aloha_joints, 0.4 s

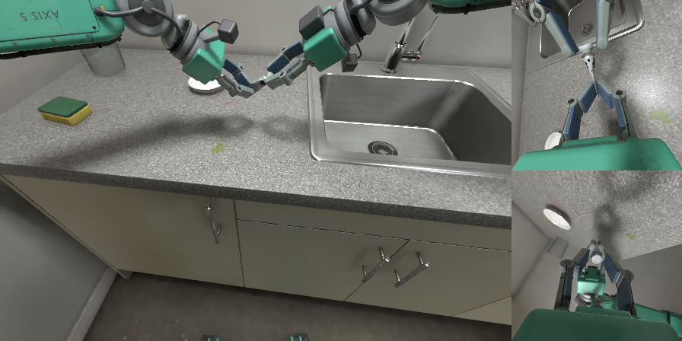R joints 125 31 57 101 141 26 130, 561 -43 285, 26 72 -65, -96 12 -26, 26. L joints 103 29 81 92 116 43 -46, 577 7 247, 18 -69 -70, -95 6 -31, 2. Torso joints 245. Base. Camera 124 -2 488, 68 -1 -74, -2 -100 0
[1.802, 0.510, 1.421, 1.604, 2.016, 0.755, -0.798, 0.01, 2.183, 0.545, 0.994, 1.755, 2.459, 0.460, 2.276, 0.23, 0.245, 0.000, 0.000, 0.000]

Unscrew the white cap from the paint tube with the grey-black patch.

[1.802, 0.509, 1.421, 1.604, 2.016, 0.755, -0.798, 0.00, 2.177, 0.551, 0.998, 1.759, 2.461, 0.455, 2.272, 0.00, 0.245, 0.000, 0.000, 0.000]
